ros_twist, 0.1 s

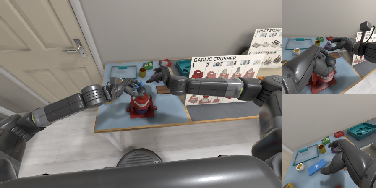R 514 -114 161, 45 63 -63, 82 -58 0, 84, tips 15 -3 124, 24 97 125, 6 96 126, -10 40 66, -22 39 60. L 380 -31 191, -6 -78 -62, -100 10 -2, 20, tips 22 -28 123, 16 -79 124, 6 -45 62, -10 -43 56, -22 -42 51. Base. Head -5 53. Camera 63 -6 601, 59 -5 -80, -9 -100 0

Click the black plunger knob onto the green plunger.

right_twist: {linear: {x: 0.010, y: -0.002, z: -0.005}, angular: {x: 0.00, y: 0.00, z: 0.00}}
right_gripper: {position: 0.084}
right_thumb: {thumb_x: 0.000, thumb_y: 0.000, thumb_z: 0.000}
right_index: {index_x: 0.000, index_y: 0.000, index_z: 0.000}
right_middle: {middle_x: 0.000, middle_y: 0.000, middle_z: 0.000}
right_ring: {ring_x: 0.000, ring_y: 0.000, ring_z: 0.000}
right_little: {little_x: 0.000, little_y: 0.000, little_z: 0.000}
left_twist: {linear: {x: 0.011, y: -0.004, z: 0.006}, angular: {x: 0.00, y: 0.00, z: 0.00}}
left_gripper: {position: 0.008}
left_thumb: {thumb_x: 0.004, thumb_y: 0.098, thumb_z: 0.032}
left_index: {index_x: -0.013, index_y: -0.130, index_z: 0.025}
left_middle: {middle_x: 0.000, middle_y: 0.000, middle_z: 0.000}
left_ring: {ring_x: 0.000, ring_y: 0.000, ring_z: 0.000}
left_little: {little_x: 0.000, little_y: 0.000, little_z: 0.000}
cmd_vel: {linear: {x: 0.000, y: 0.000}, angular: {z: 0.00}}
head: {pan: 0.00, tilt: 0.00}
